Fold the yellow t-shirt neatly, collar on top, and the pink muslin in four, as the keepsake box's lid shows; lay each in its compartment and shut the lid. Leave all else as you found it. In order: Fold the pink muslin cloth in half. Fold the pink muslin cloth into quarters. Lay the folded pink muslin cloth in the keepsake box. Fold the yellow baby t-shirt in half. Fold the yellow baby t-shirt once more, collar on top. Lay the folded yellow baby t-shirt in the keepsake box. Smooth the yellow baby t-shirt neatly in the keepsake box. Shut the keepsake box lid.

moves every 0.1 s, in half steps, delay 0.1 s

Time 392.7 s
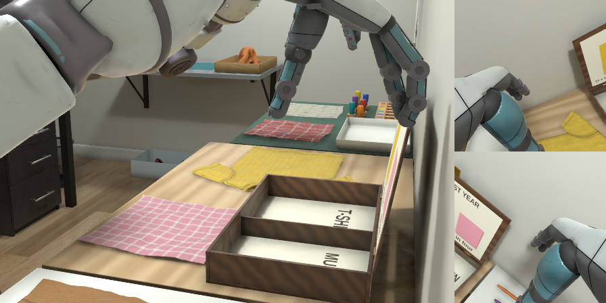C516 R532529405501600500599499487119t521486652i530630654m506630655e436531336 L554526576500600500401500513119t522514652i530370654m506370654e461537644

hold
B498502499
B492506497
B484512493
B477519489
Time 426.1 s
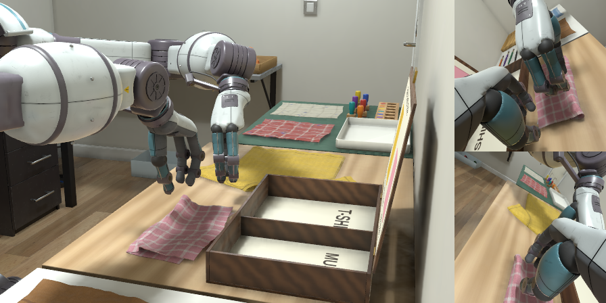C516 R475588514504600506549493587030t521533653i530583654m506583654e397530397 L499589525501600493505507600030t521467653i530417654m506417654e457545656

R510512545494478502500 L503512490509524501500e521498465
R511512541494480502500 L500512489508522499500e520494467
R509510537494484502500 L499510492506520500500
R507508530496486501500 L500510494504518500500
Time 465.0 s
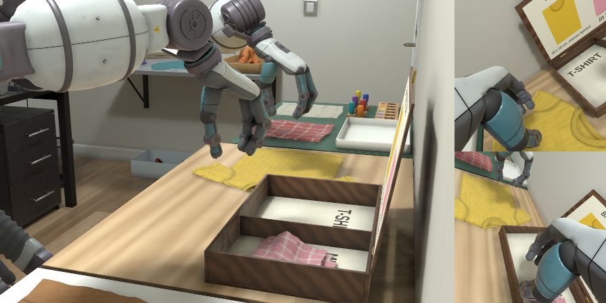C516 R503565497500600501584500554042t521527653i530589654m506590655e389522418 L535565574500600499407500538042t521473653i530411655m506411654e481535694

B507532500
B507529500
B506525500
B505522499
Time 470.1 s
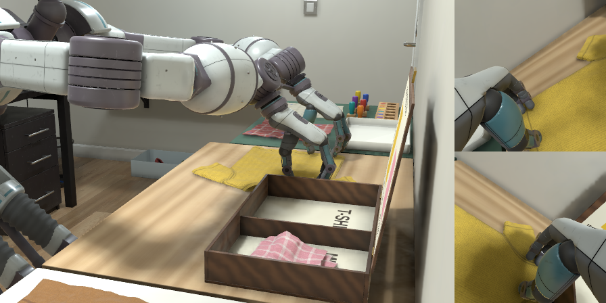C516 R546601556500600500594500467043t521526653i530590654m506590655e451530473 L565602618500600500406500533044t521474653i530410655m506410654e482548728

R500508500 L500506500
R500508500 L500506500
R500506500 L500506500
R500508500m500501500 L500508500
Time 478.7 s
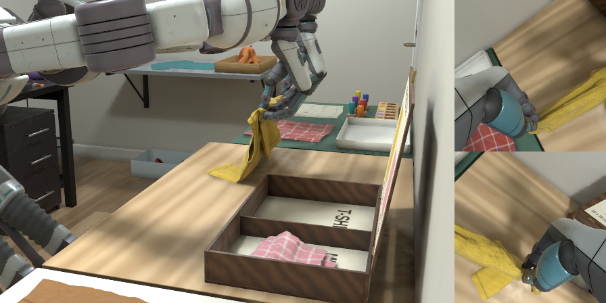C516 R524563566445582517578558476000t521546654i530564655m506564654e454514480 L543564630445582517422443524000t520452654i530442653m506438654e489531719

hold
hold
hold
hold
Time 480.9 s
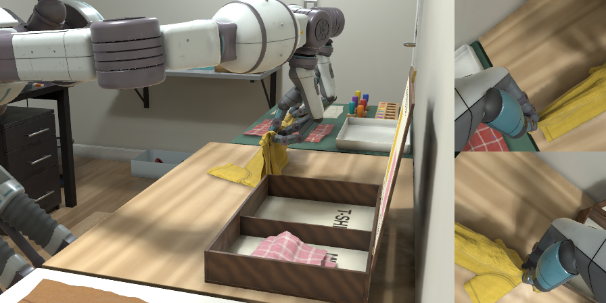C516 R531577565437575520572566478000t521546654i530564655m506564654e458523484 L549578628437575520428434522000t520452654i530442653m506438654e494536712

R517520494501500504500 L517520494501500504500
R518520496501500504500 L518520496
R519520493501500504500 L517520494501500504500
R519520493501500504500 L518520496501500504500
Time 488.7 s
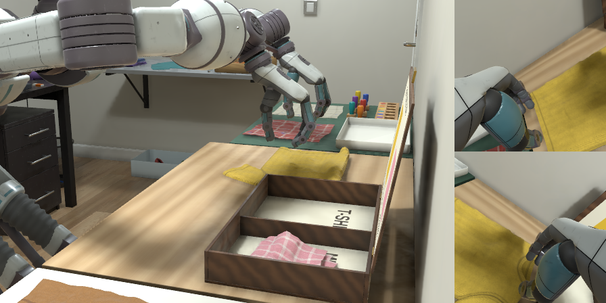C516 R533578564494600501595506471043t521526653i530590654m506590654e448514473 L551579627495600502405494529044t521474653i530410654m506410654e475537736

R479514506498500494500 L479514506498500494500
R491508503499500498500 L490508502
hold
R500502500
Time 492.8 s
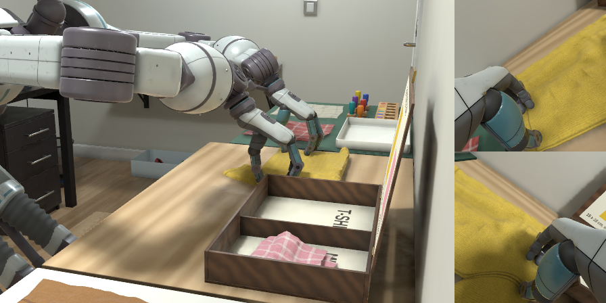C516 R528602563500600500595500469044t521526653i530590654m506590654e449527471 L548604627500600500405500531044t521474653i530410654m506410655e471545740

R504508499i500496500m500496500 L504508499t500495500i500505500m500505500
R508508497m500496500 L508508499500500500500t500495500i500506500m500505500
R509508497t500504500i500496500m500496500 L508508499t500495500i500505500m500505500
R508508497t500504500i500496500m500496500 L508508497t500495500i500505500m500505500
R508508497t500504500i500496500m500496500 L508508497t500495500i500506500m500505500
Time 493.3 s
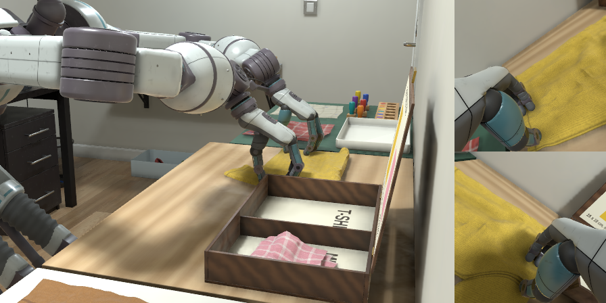C516 R529602563500600500595500469034t521530653i530585654m506585654e449527471 L549604627500600500405500531034t521470653i530416655m506416654e471545739

R509508497t500505500i500496500m500496500 L510508498t500495500m500505500
R509510497t500505500i500496500m500496500 L510508498t501495500i500505500m500505500
R509508497t500505500i500496501m500496501 L508506499t500495500i500506500m500505500
R509508497t501505500i500497501m500496501 L508508499t500494500i500505500m500505500
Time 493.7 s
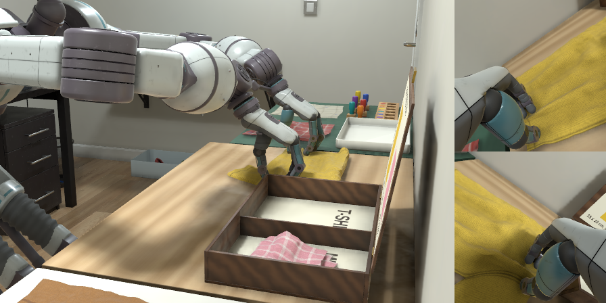C516 R530602563500600500595500469027t521533653i530580654m506580654e449527471 L551604627500600500405500531024t521466654i530421655m506421654e472545738

R509508497t501506500i500496500m500496500 L510508498t500494500i500506500m500505500
R508510497t500506500i500495500m500495500 L510508498t500494500i500506500m500505500
R509510497t500506500i500495500m500495500 L508508499t500493500i500506500m500505500
R509508497t500506499i500495500m500495500 L508508497t500493500i500506500m500505500
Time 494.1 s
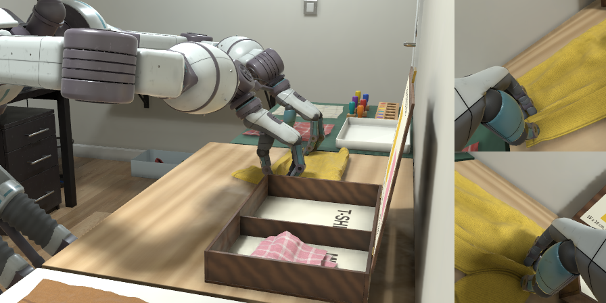C516 R532602562500600500595500469015t521538654i530574655m506574655e449527472 L552604626500600500405500531011t521460654i530429655m506428654e473546737

R509508497t500507500i500495500m500495500 L509508497t500493499i500506499m500505500
R509510497t500506500i500495500m500495500 L510508498t501492499i500507499m500505500
R508508497t500505500i500495500m500495500 L510506498t501493499i500506499m500505500
R508508497t501502499i500495500m500495500 L510506498t501498500m500505500
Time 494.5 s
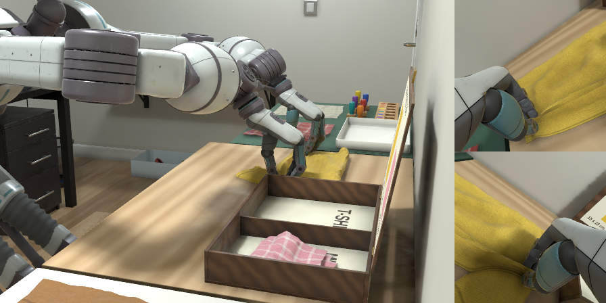C516 R533602562500600500595500469004t521543654i530568655m506569655e449527472 L554604626500600500405500531001t521455654i530434655m506433655e474546737

R508510497i500495500m500495500 L508508497t501496499i500502500m500501500
Ri500495499m500495500 Lt502481494i499511496m500505497
Rt501511498i500496498m500498499 Lt504466487i499520491m501509495
Rt503526492i499487494m500495496 Lt506457480i499527487m501513493
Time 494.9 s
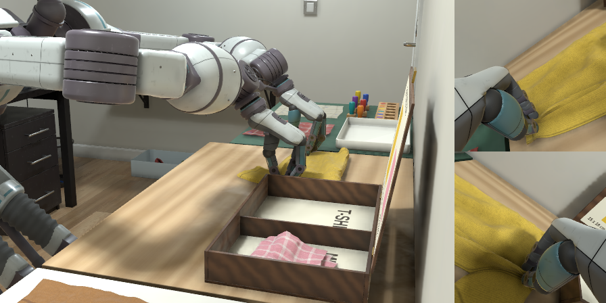C516 R534602562500600500595500470000t521543654i530562655m506563655e450527472 L555604625500600500405500531000t521455654i529436655m506437654e474546736

R501508497t505538484i498479489m501491494
Rt505540481i498475487m501489493
Rm501490494
Ri497475488
hold
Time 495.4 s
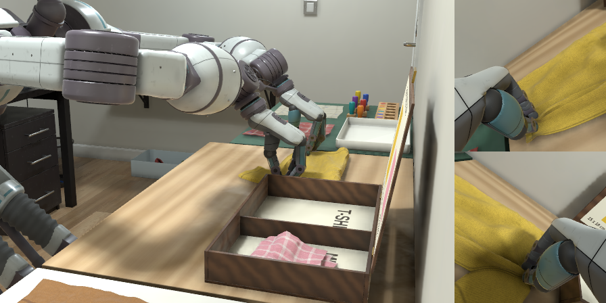C516 R534602562500600500595500470000t521547653i530563655m507562653e449528472 L555604625500600500405500531000t521454654i529436655m506439653e474546736

hold
Rt505539482
hold
Rm500489494
Ri498474487
hold
R502504499 L503504501499500498500
R503500497499502498500 L503498501499500496500
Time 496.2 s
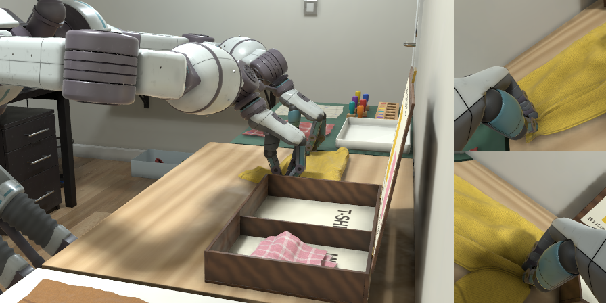C516 R534602562500600500595500470000t521547653i530563655m506561653e449527472 L555604625500600500405500531000t521454654i529436655m506439653e474546736

R503492497498500494500 L503492501498500494500
R503484497497500492500 L504484500497498492500
R504476499497500491500 L504476500497498491500
R504474499497500491500 L504474499497500491500
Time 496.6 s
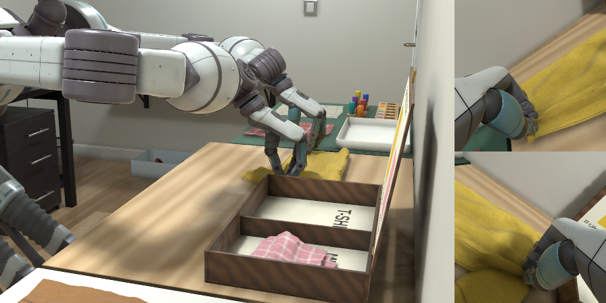C516 R535599561505600498595495469000t521547653i530563655m506561653e449526471 L556601625505600498405506531000t521454654i529436655m506439653e473546737

R506474498497500491500 L504474499497500491500
R508474497496500489500e497484497 L504474500498498490500
R508474497496498489500e497484499 L506474500498498488500
R508476497497498491500e497484499 L506476500496498489500i499528486
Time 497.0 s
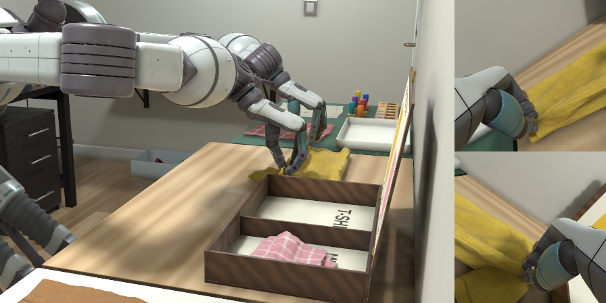C516 R537593560513599496594486470000t521547653i530564655m506561653e448524471 L557595625513599496405513530000t521454654i529436655m506439653e472545739

R509476497496500489500 L508478497496500489500
R510478498494500485500 L508478497496500484500
R510478498496500482500 L509478497496500482500
R509478497496500482500 L510478498494500483500
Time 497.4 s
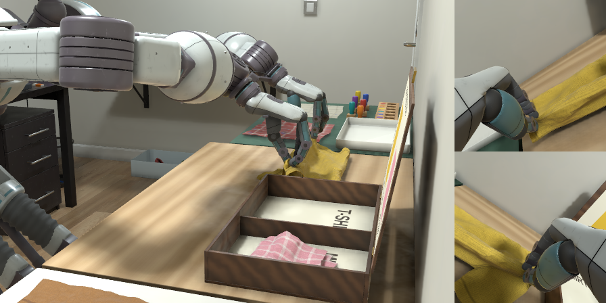C516 R539589560521597493593478471000t521547653i530564655m506561653e448522471 L559591625522597494407522529000t521454654i530436655m506440653e471545740

R511476496494500483500 L509478497494500483500
R514478497493500481500e500492500 L512480498496500482500
R516480496493500481500e500490500 L514480497495500481500
R515482494496500482500 L514480497493500481500
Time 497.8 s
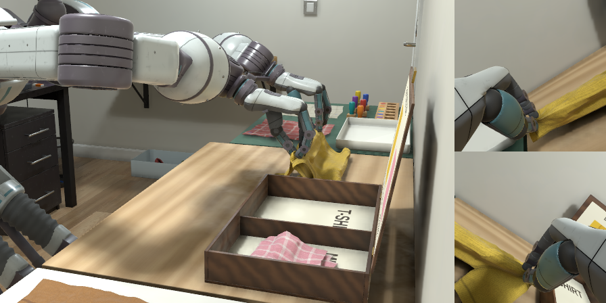C516 R543583559535593489589463472000t521547653i530564655m506561653e448521471 L562585624535593489411537528000t521453654i530436655m506440653e468546742

R515482494496500482500 L513484495494500483500
R515482494494500483500 L515484494496500482500
R518484496494500483500 L515486494495500481500
R518486496494500483500 L516486496495500481500e498502501
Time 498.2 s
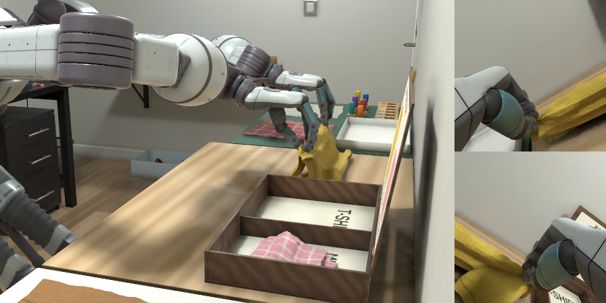C516 R546579557546588485584452474000t521547653i530564655m506561653e448521471 L566581622547587486417549526000t521453654i530435655m506440653e467547742

R517488494496500482500 L516488496494500483500
R519486493496500482500e504502505 L518488496494500483500
R521488492494500483500t506539482e504498505 L517490494496500482500
R521486494494500483500e504498505 L519492495496500482500
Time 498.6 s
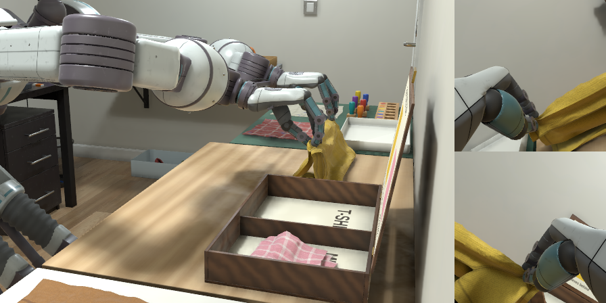C516 R551576556556581482577441476000t521547653i530564655m506561653e449522472 L570579621557580483423560524000t521453654i530435655m506439653e467549742

R521488492496500482500 L519490495496500482500
R521492492496500482500 L519494495494500485500
R521492494496500482500 L521492494494500485500
R521492494494500485500 L519494495496500484500
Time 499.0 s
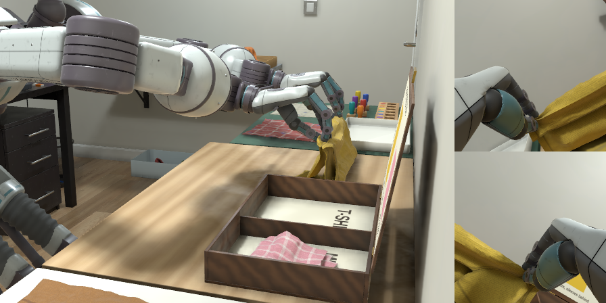C516 R556573555566572479569431478000t521548653i530564655m506562653e450523472 L574576620566573480430569521000t521453654i530435655m506439653e468551741

R518496496496500489500 L515496494497500486500
R513496495497500491500e503500503 L511498496497500491500
R508498497e504498505 L508498497498500494500
R504498499499500496500e500498500
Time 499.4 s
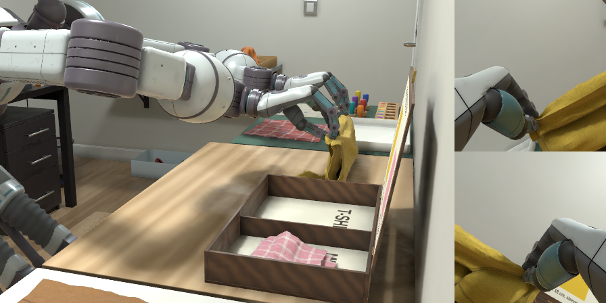C516 R559572553570568478565426480000t521548653i530564655m506562653e450524473 L577576619570568478435574520000t521453654i530435655m506439653e468554740

L500498500499500498500
L500500500
hold
hold
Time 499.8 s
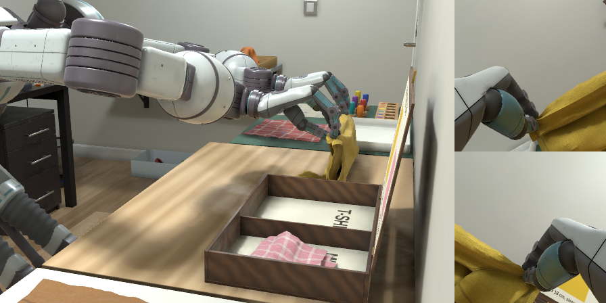C516 R559572553571567477564426480000t521548653i530564655m506562653e450524473 L577575619571567478436574520000t521453654i530435655m506439653e469554740

hold
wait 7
R498504501 L498504501
R494506502 L494508502
R492510503 L491512503
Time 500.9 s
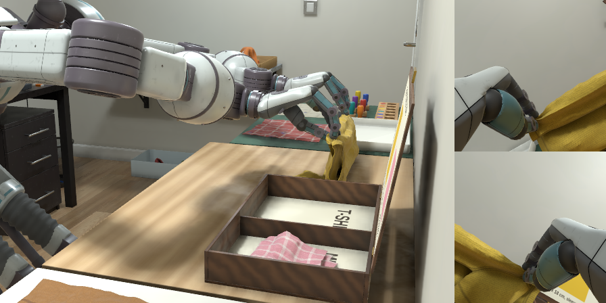C516 R559573554571567477564426480000t521548653i530564655m506562653e450524473 L577576619571567478436574520000t521453654i530435655m506439653e468554740

R491512503 L491514503
R489516504 L489516504
R486516503 L487516505
R486516503501500497500e503506501 L484518504499500498500
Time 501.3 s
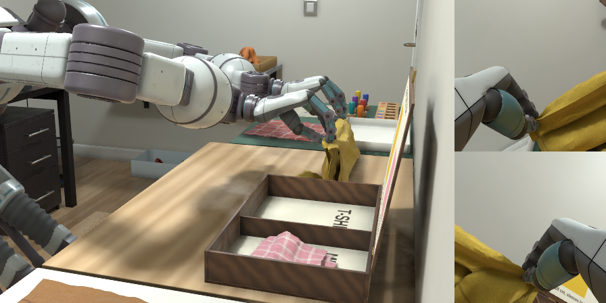C516 R556576554571567477564426480000t521548653i530564655m506562653e450527473 L574579620571567478436574520000t521453654i530435655m506439653e467555741

R487518505 L486520503
R487518505 L486520503
R487514505 L487516505
R484516504 L485518506e491498505
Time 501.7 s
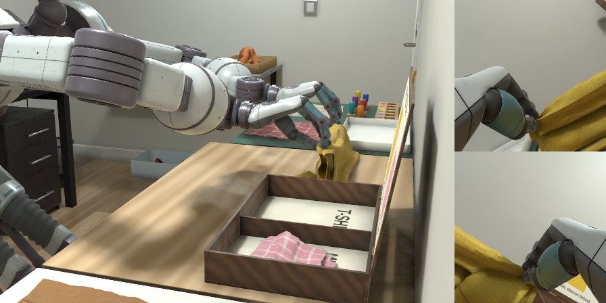C516 R554579555572566478563425480000t521548653i530564655m506562653e451528473 L572583620572566478437575519000t521453654i530435655m506439653e465557742

R485518506 L485518506e492494507
R487518505 L487518505
R487520505 L486520503
R486516503499500498500 L486518503
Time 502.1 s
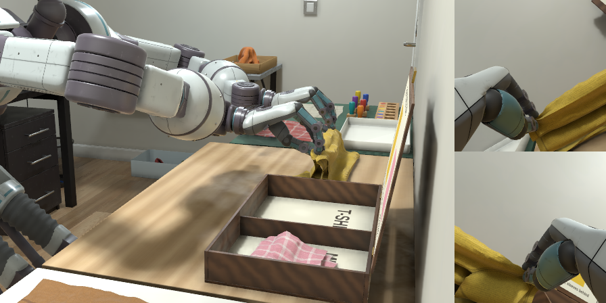C516 R550583556572566478563425480000t521548653i530564655m506562653e451531473 L568587622572566478437575519000t521453654i530435655m506439653e463557743

R484516504 L484518504499500498500
R485518506 L485518506
R485518506e504504505 L487518505
R485518506e504504505 L487520505
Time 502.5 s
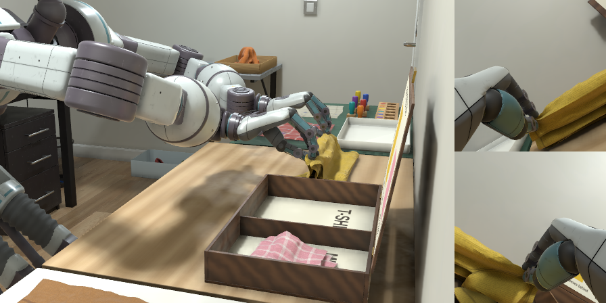C516 R547587557572566478562424480000t521548653i530564655m506562653e451534474 L565591623572565478437576519000t521453654i530435655m506439653e462558744

R485518506 L487520505
R484520504500500500500 L486520503
R484518504 L486518503
R484518504499500498500 L484518504501500497500
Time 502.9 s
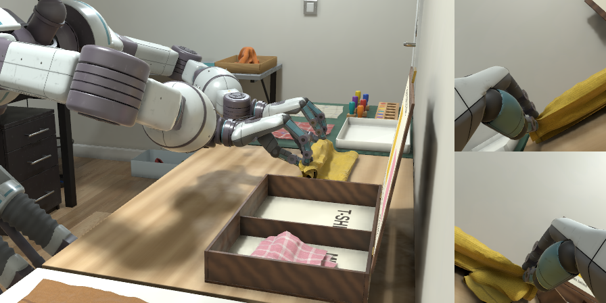C516 R544590558572565478562424480000t521548653i530564655m506562653e451535474 L563594623572565478437576519000t521453654i530435655m506439653e460559745

R483516506 L485516506
R483516506e501510502 L485514506
R483514506e503504503 L485512506
R482514504 L485510506
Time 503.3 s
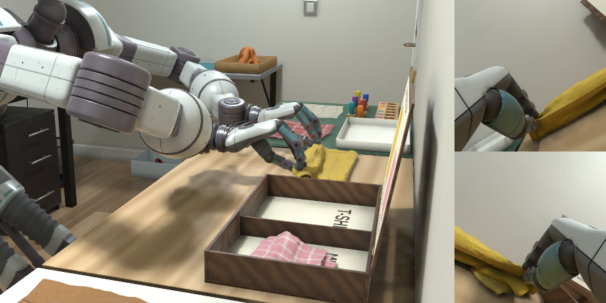C516 R540594560573565478562424481000t521548653i530564655m506562653e452538475 L559598624573565478438576519000t521453654i530435655m506439653e458559746

R481512505 L485510506
R481510507 L484506504
R481510507 L481506505
R481510507e501506504 L481506505
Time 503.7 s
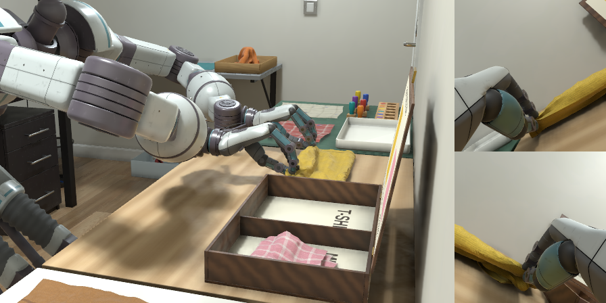C516 R537596561573565478562424480000t521548653i530564655m506562653e452540475 L556599625573565478438576519000t521453654i530435655m506439653e457559747

R481508505e501502504 L481504507
R481506505e501504504 L483504506
R481506507e501508502 L483504506
R485504506e501506502 L486502503
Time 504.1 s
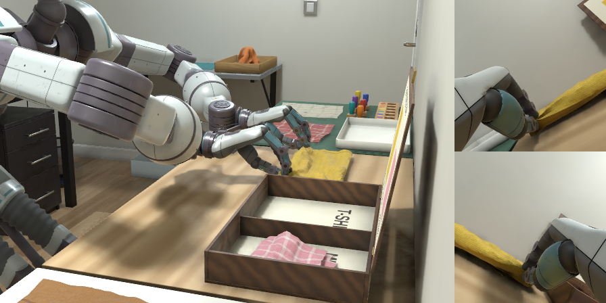C516 R532598562573565478562424481000t521548653i530564655m506562653e452542475 L552600627573565478438576519000t521453654i530435655m506439653e455558749

R489504504e501506502 L491502503
Re503500501 L494502502
hold
hold
